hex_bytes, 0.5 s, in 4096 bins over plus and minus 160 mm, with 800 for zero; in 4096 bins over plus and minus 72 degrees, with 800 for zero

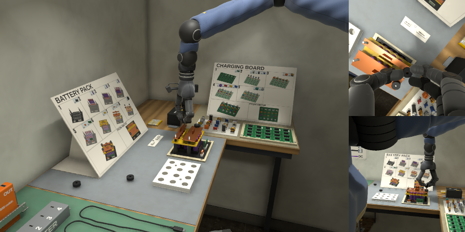R 49 422 1066, -1 100 0, -23 0 97, 12, tips 0 -19 159, 15 16 160, -15 15 160. Base. Camera 1320, 0 35 94, 100 -1 0

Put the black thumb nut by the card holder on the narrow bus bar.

803800884800800800FFF80080080080080C80380081980B800800800
